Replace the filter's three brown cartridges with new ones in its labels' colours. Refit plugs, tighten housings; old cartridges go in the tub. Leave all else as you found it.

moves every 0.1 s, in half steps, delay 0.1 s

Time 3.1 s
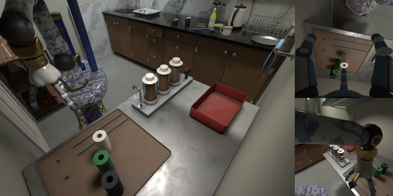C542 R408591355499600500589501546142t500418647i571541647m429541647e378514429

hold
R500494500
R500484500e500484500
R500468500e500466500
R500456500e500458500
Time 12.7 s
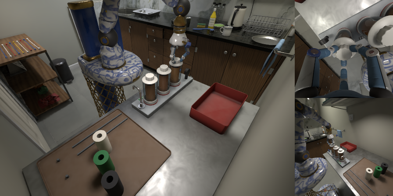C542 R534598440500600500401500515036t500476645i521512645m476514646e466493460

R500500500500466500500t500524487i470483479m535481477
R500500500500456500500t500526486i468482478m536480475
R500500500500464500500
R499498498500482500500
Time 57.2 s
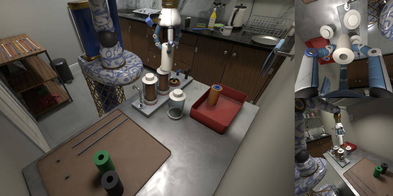C542 R516564402500600500496500600043t500471646i526515645m474515645e442493436

R536480580500486500500
R532494570500488500500
R531506566503490500500
R528518558503490500500
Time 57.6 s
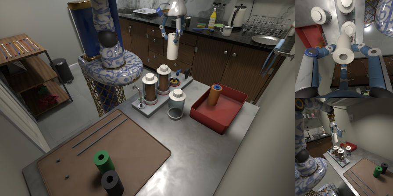C542 R525560422500600499484501599043t500471646i526515645m474515645e445492441

R526532555502490499500
R523548550502490499500
R521564544500488500500
R517576535500486500500
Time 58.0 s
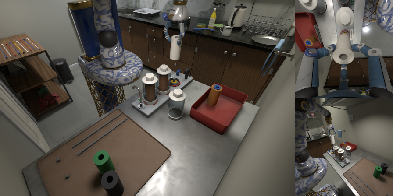C542 R530567433499600500477500597043t500471646i526515645m474515645e450493439

R512586528500486497500
R508594519500486497500
R506600513502486499500
R505590507500488500500t500521491i475485488m525484487
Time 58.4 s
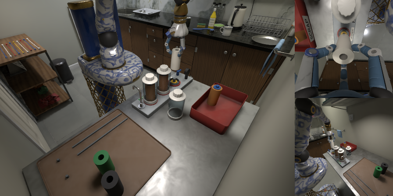C542 R533589440500600500465500594043t500471646i526515645m474515645e456497433

R501568502499490498500
R498540501499492498500
R500516500
hold
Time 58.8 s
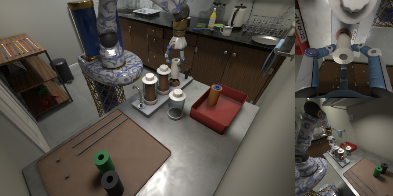C542 R534603441500600500459500591043t500471646i526515646m474515645e463501428

hold
hold
hold
R500512500
R500526500
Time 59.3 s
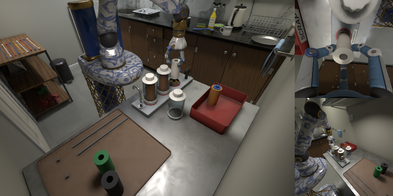C542 R534603441500600500459500591043t500471646i526515646m474515645e463501428

R502532499
R500528500
R499524498
R500518500
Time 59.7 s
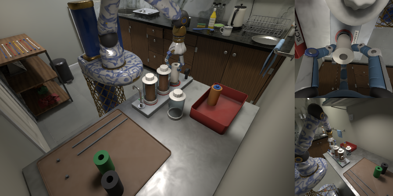C542 R534610441500600500459500591043t500471646i526515646m474515645e466503426

R500510500
hold
hold
hold
R500504500500502500500t500511496i487492495m514492495
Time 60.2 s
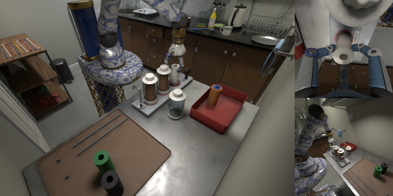C542 R534611440500600500459500591043t500471646i526515646m474515645e467504425

R500502500500504500500t500499500i499500500m501500500
R500502500500506500500i501500500m499500500
R500500500t500499500i501501500m499500500
R500484500t500498500i501501500m498500500
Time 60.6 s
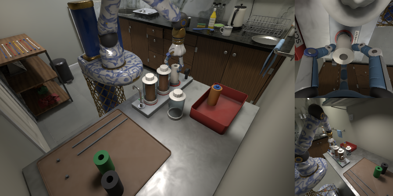C542 R534611441500600500462500592047t500469646i528516646m473516646e467504426

R500466500500502500500t500498500i502501500m498501500
R500458500500504500500t500491500i507504500m492504500
R500460500501506502500
R500476500501506502500e488496501
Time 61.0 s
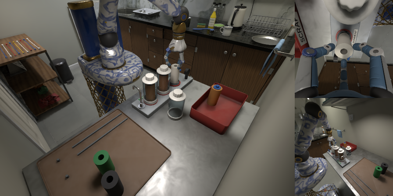C542 R534605440500600500463501593053t500466646i530517646m470517646e464502428

hold
Rt500499501m499501501
R500500500
R500496500t500502501i498499501m502499501
R504478499t500508500i493496501m507496500
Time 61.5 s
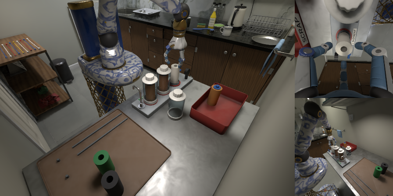C542 R534602441500600500466500594066t500459647i535520646m464520647e463501428

R513460498t500513500i490494501m511494500
R533454494t500513500i489494500m511494500
R555462491t500513500i489493500m511494500
R576476486502498499500t500513500i488493500m511494500
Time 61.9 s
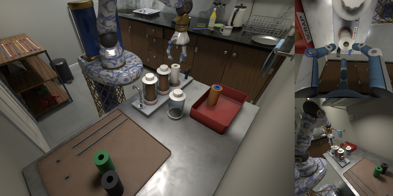C542 R537595440500600500466500594045t500470647i527516647m473516647e463501429

R588488483t500502499i497498499m504498499
R592496475t500507497i491495496m510495496
R589502467t500503500i497498500m503498500
R581504456i497498501m503498501
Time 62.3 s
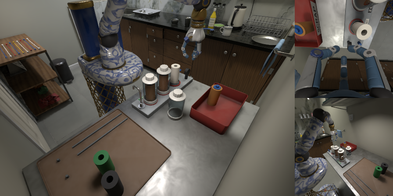C542 R556592436499600501465499594026t500479646i518510646m482511646e477510425

R574504441m501499501
R562504428t500507497i490494495m510494495
R551504416t500501500i499500500m501499500
R543510411
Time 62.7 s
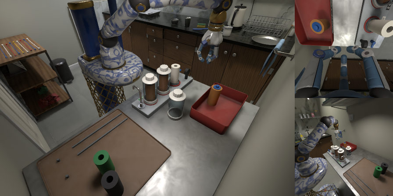C542 R572593424499600501465499594016t500484646i514508646m486508646e491523423

R535518414498498497500
R528530425
R520540442t500499500
R513542466
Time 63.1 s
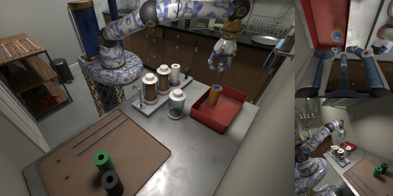C542 R579596407499600501465499594016t500484647i513508647m486508646e500537423

R507538483
R503522493
R500508497
hold
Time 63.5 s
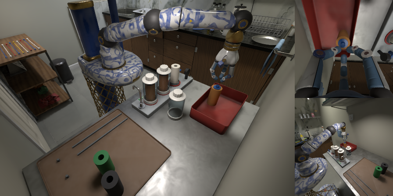C542 R582604401500600500464500593017t500484647i514508647m486508646e503543422

hold
hold
R500510497
R502522496
R502528496
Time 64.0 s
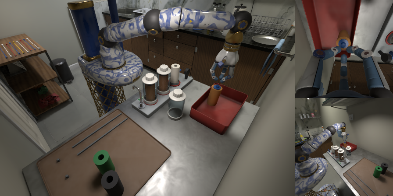C542 R582606401500600500464500593017t500484647i514508647m486508646e503543422

R500526497
R500522497
R500522500
R501520502
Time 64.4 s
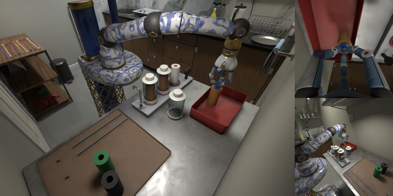C542 R582611400500600500464500593017t500483647i514508647m486508646e503546421

R500516500
hold
R500502500
Ri501500500m500501500
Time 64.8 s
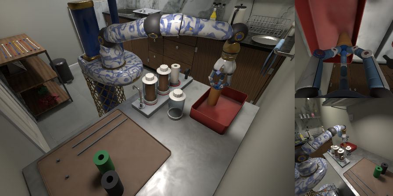C542 R582615400500600500464500593016t500483647i513508646m486508646e503547420

hold
Rt500503500i498499500m502499500
Rt500505500i497498500m504498500
Rt500503500
Rt500503498i498499499m503499499
Rt500508495i492495495m508495495
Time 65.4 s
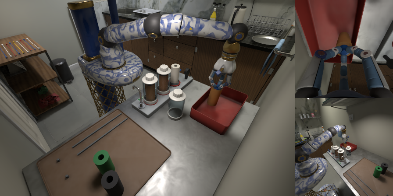C542 R582615400500600500464500593014t500484648i513507647m487507647e503547420

Rt500513493i486492491m514492491
R500498500t500514493i485491491m515491491
R500480500m514492491
R498458501i486492492
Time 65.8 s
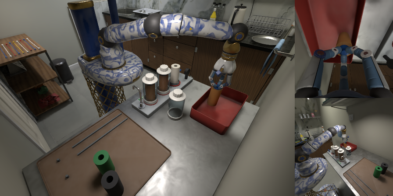C542 R582614400500600500464500593012t500485647i512506645m488506646e503547420

R491446508m513492492
R483442514e481464494
R468444525500498500500
R454452539
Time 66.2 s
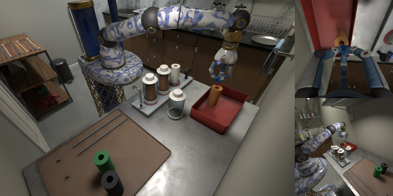C542 R580603402500600500464500593012t500485647i512506645m489506645e501541420

R436460552501498502500
R429468559501498502500
R424474563501498502500
R421480565501498502500
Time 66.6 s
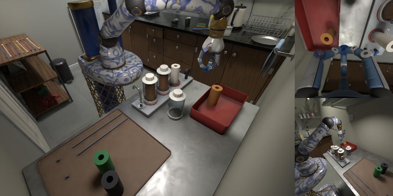C542 R568595412501600499463501593012t500485647i512506645m489506645e486523418

R422484566501498502500
R422488566e435446519
R422494566504498502500e439452521
R424502563504496502500e445456529
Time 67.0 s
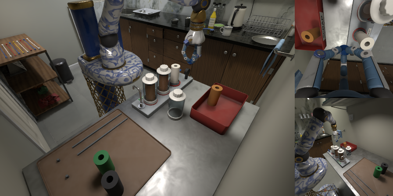C542 R551591426501600499462501592012t500485647i512506645m489506645e471508422

R434514556e457464530
R444524546501498502500e470476523
R465532530m512492493
R483532514
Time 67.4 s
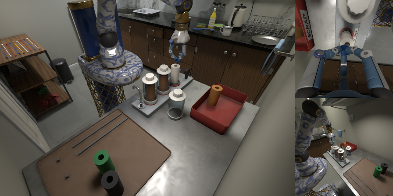C542 R535595439501600499459501591012t500485647i512506645m489506645e461500428

R496520505
hold
R498500501
hold
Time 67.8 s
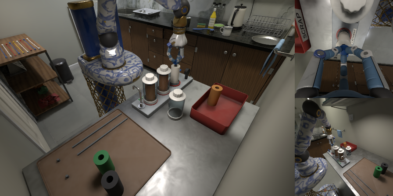C542 R534599441500600500459500591012t500484647i512506645m488506645e461500428

hold
hold
R502508499t500515492i487491492m511491493
R503516500
R503518500
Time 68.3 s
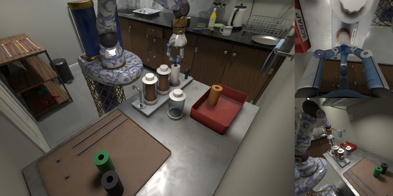C542 R534599441500600500459500591012t500484647i512506645m488506645e461500428

R500518500
R499516498
R500514500
R500508500
